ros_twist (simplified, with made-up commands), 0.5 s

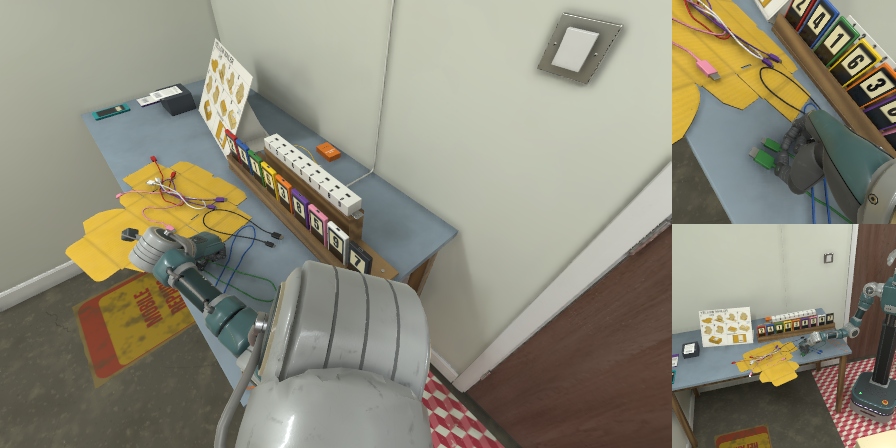R 436 -523 795, 5 -1 -100, -30 -96 0, 0, tips 18 38 106, 20 52 108, 7 44 68, -10 40 61, -21 40 55. Base. Head -85 48. Camera 59 -83 1471, 6 -67 -74, -100 -9 0

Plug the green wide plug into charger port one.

twist: {linear: {x: -0.007, y: 0.004, z: 0.064}, angular: {x: 0.00, y: 0.01, z: 0.00}}
gripper: {position: 0.000}
thumb: {thumb_x: 0.000, thumb_y: 0.000, thumb_z: 0.000}
index: {index_x: 0.000, index_y: 0.000, index_z: 0.000}
middle: {middle_x: 0.000, middle_y: -0.001, middle_z: 0.003}
ring: {ring_x: 0.000, ring_y: 0.002, ring_z: 0.001}
little: {little_x: -0.001, little_y: 0.001, little_z: 0.001}
cmd_vel: {linear: {x: 0.000, y: 0.000}, angular: {z: 0.000}}
head: {pan: 0.00, tilt: 0.00}
